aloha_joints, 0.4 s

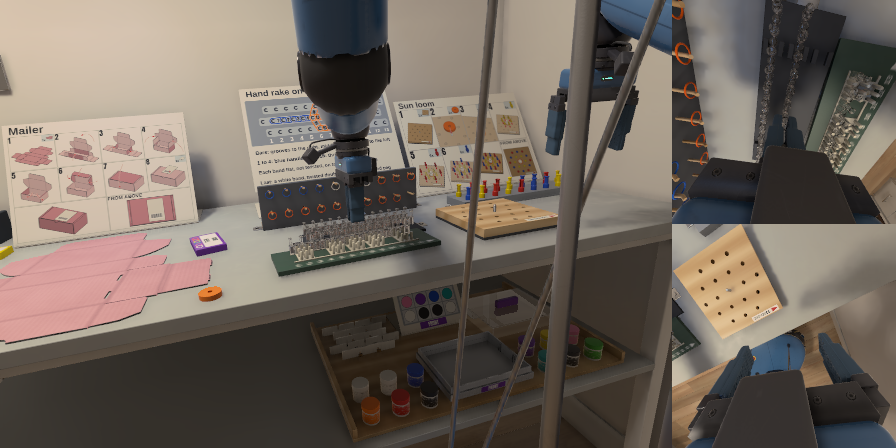R joints -5 -2 119 -1 -109 5, 435 -187 163, 14 0 -99, 0 -100 0, 94. L joints -1 13 78 0 -92 -73, 518 210 44, 0 0 -100, -96 -29 0, 8. Torso joints 755. Base. Camera -231 215 250, 96 5 -28, 3 -100 -8
[-0.012, 0.234, 1.367, 0.000, -1.604, -1.266, 0.08, -0.091, -0.036, 2.072, -0.016, -1.895, 0.081, 1.00, 0.755, 0.000, 0.000, 0.000]

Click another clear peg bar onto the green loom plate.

[-0.012, 0.233, 1.382, 0.000, -1.619, -1.266, 0.05, -0.090, -0.036, 2.071, -0.015, -1.894, 0.081, 1.00, 0.755, 0.000, 0.000, 0.000]
